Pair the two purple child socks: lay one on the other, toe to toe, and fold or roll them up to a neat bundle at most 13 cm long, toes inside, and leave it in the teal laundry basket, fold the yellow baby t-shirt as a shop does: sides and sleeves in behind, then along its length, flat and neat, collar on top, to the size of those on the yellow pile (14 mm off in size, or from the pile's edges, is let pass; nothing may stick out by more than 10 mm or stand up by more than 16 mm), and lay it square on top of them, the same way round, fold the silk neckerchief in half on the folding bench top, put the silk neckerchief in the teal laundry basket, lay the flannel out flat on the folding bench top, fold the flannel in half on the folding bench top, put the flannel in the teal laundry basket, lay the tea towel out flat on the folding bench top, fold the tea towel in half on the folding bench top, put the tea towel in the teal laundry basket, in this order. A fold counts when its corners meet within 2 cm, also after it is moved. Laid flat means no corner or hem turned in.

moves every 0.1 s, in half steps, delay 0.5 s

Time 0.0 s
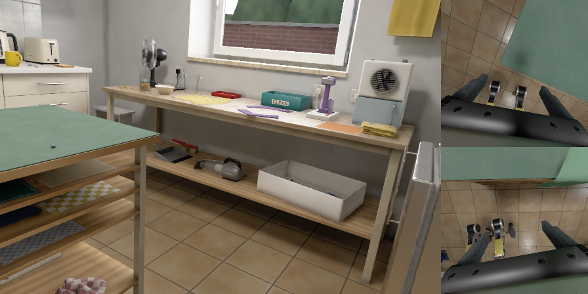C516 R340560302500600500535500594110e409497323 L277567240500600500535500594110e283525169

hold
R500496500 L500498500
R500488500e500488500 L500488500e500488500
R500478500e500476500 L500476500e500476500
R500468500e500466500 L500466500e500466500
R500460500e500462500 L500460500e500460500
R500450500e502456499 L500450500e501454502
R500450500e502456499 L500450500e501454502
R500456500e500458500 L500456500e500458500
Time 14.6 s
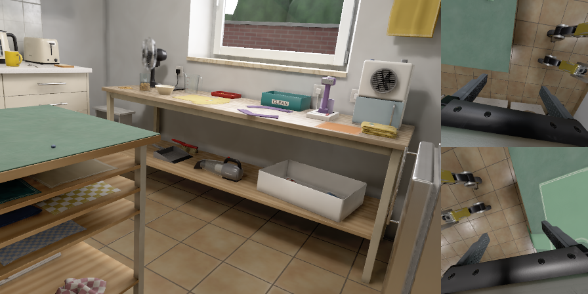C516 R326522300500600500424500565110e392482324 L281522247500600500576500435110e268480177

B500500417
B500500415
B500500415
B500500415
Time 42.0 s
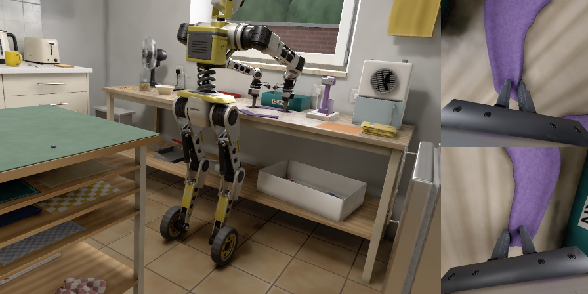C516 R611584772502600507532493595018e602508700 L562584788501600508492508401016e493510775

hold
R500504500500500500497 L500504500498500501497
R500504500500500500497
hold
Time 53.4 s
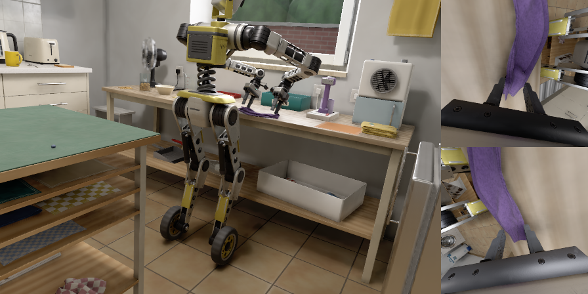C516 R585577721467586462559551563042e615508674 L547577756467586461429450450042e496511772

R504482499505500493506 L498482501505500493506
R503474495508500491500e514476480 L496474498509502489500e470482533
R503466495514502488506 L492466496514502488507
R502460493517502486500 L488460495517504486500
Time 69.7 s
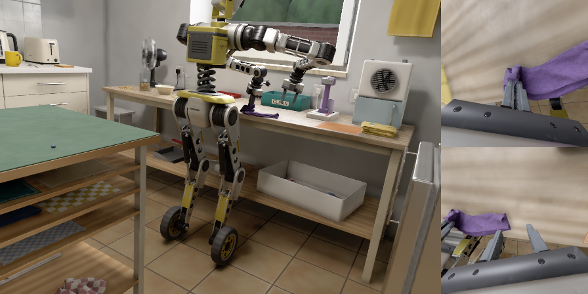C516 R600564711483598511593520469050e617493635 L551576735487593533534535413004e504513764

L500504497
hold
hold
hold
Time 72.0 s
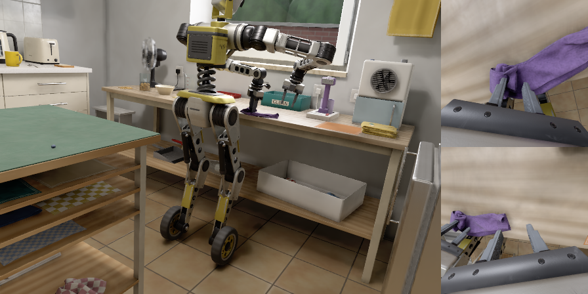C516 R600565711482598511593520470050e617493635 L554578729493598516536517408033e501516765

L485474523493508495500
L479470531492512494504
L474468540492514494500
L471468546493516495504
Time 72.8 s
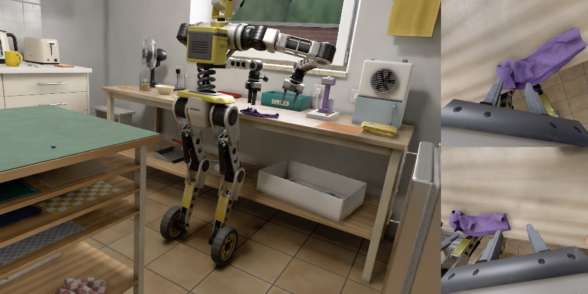C516 R600565711482598511593520470050e617493635 L551568733501600504530504405045e491512775

L467470551495518494500
L469472547496518495500
L472478542499516496500
L479482537499512496503
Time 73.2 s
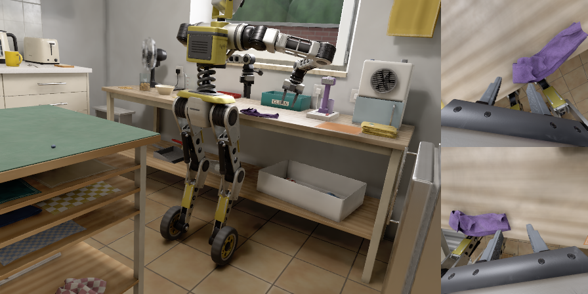C516 R599565711482598511593520470050e617493635 L543560746507600498514497401053e477507784

L482486526497510497500
L490492516499506498500
L495496507
L500500503500500500500
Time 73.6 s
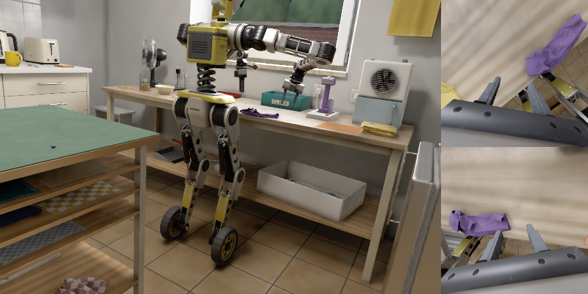C516 R599565711482598511593520470050e617493635 L537555755510599494501494400057e464503789

L500500500
hold
hold
R503500500 L505504490498492501500
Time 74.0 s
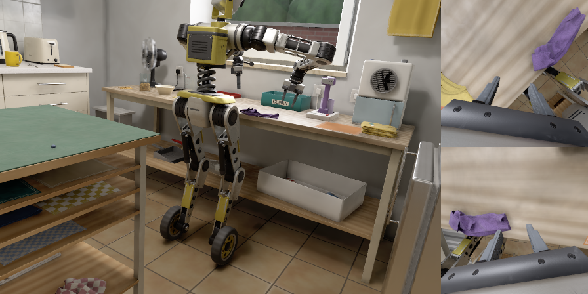C516 R599565711482598511593520470050e617493635 L533552760512599492495493400060e459501790

L511506482498484501496
R504502499 L518508474500476503500
R503502497501500502500 L521508469498472504495
R503504497 L521510466498468504500
R504502499501500502500 L523512465497466503497
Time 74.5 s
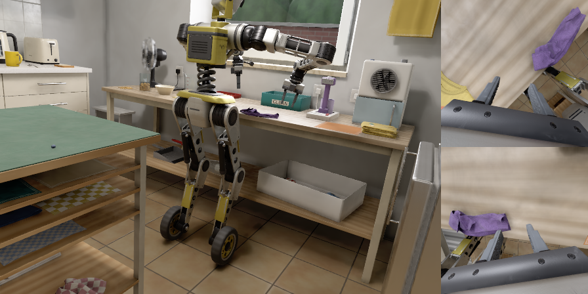C516 R600565711482598511593520470050e617493635 L533552760512599492496493400060e460502790

R504502499 L526514462497466503500
R503504497501500502500 L527514461497464505500
R503504497501500504500 L527514461497464505500
R506504498 L526516462497464503495
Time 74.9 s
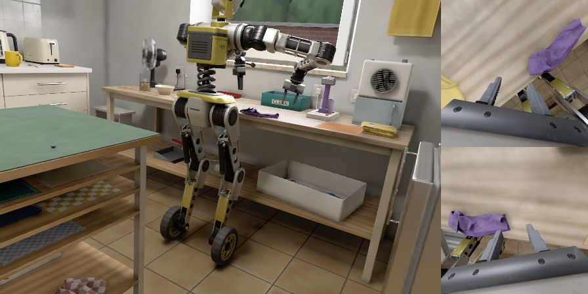C516 R600565710482598512593521470050e617493634 L537554754511599493515492401054e467504788

R506502498501500502500 L524518464498466501500
R504502499501500502500 L521518466500470503500e536512480
R504504499503500503500 L519518470498474504500
R504504499 L521518475498476501500
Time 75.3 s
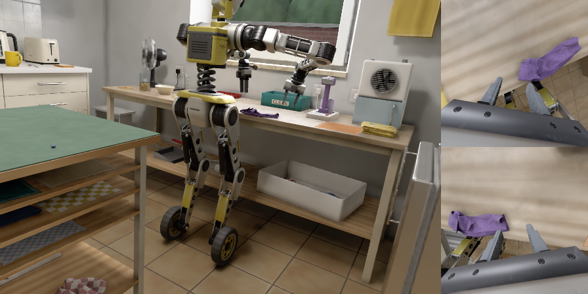C516 R601566710481597512593522470050e617493634 L543557746509599494540491409051e476508784

L516520479498480501500
R504502499501500502500 L510520484500486503500
L508520488500492503500
R502502499 L506522492500494500500
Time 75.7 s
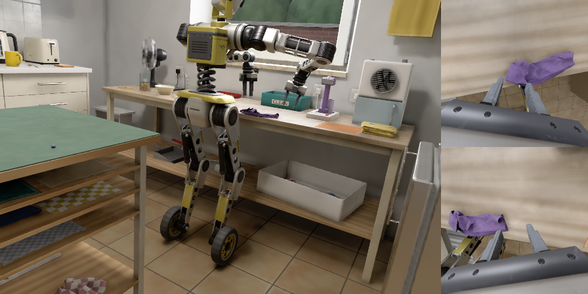C516 R602566710479597513592525470050e617493633 L548561738508600495561491421046e484512780

L508526494500496500500
R500500500 L506530495500496500500
L506532495500496500500
L503534495501496502500
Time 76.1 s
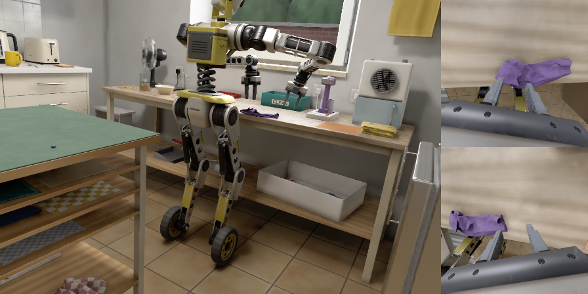C516 R603567709477596514592526470050e617493633 L551565734507600495571492430046e487515776

R500500500 L503532495
L505530496500498500500
L503526497500498500500
L503522497500498500500
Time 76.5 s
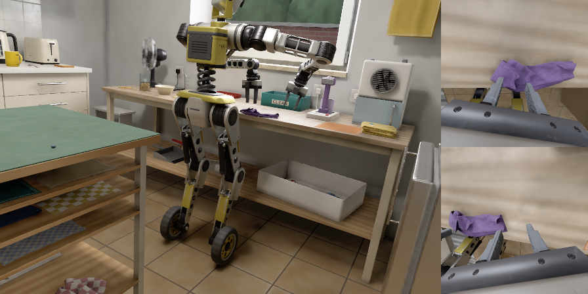C516 R603567709477596514592526470050e617493632 L552571733507600496574492433046e488518774

L503516497500498500500
L502512499
hold
hold
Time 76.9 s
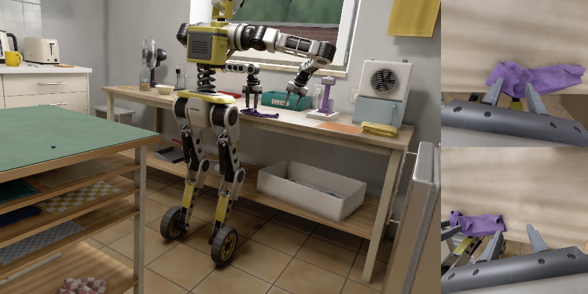C516 R603567709477596514592526470050e617493632 L553578732506600496575493434046e488521772

L499500498500500500495
hold
L500500500
L500500500500500500492
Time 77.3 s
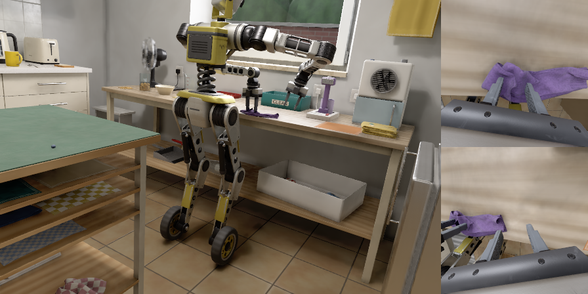C516 R603567709477596514592526470050e617493632 L554581732506600496576493435046e489522771

hold
L500500500500500500489
hold
L500500500500500500490
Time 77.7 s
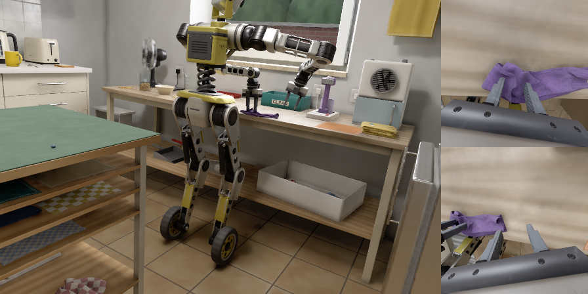C516 R603567709477596514592526470050e617493632 L553581731506600496576493435041e488522771

hold
L500500500500500500495
hold
L500500500500500500497
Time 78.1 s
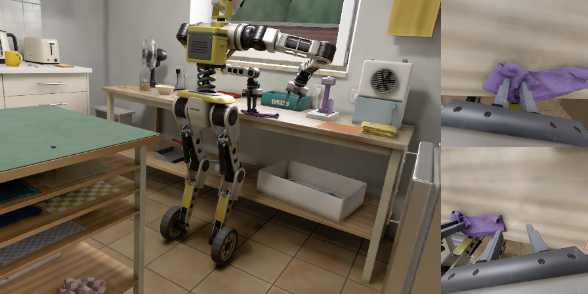C516 R603567709477596514592526470050e617493632 L553581731506600496576493435022e488522771

hold
hold
hold
hold
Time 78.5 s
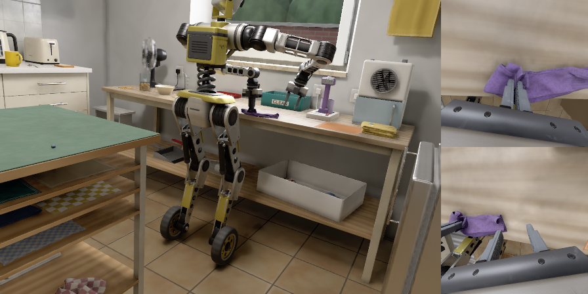C516 R603567709477596514592526470050e617493632 L553581731506600496576493435005e489522771

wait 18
L502494499501500502500
L505488496503498503500
L506482495504496507500
L508480494504496507500
L509482495504498505500e523484493
L510488494503496503500
L510494494
